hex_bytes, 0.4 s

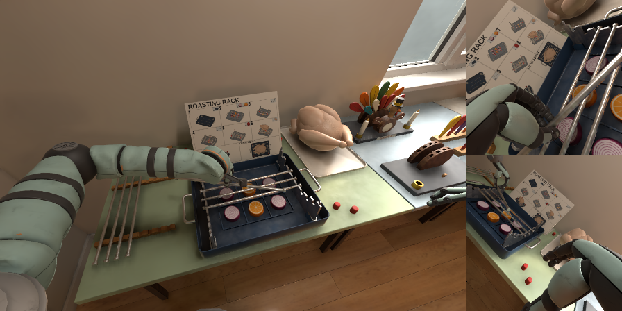R 458 377 189, -19 98 1, -41 -9 91, 80, tips 12 -7 104, 17 85 105, 3 85 106. L -33 492 392, 0 100 -3, -16 -3 -99, 5, tips 13 -29 105, 19 -46 103, 4 -47 102. Base. Head 16 37. Camera 629, -2 68 73, 100 3 0

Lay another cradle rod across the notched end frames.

7FB7FD801800800800029800800800800800800800800800BDC8AB85287584F47EFFF800800800800800800800800800800800800800800
